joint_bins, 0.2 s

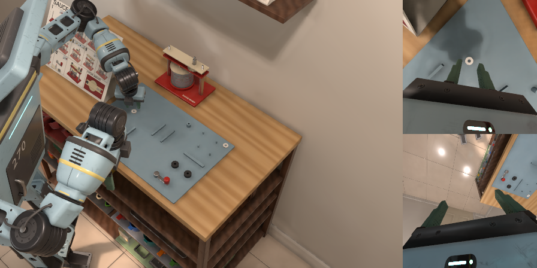R joints 110 25 -69 94 -76 115 -106, 417 -112 398, 0 1 -100, 0 100 1, 110. L joints 83 79 -100 124 63 -83 -36, 308 434 56, -1 26 -96, 100 6 1, 36. Torso joints 514. Base. Camera 707 -811 1450, -6 63 -77, 99 15 5

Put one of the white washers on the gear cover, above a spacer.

128 128 128 128 128 128 128 255 127 128 128 128 127 129 129 83 128 128 128 128
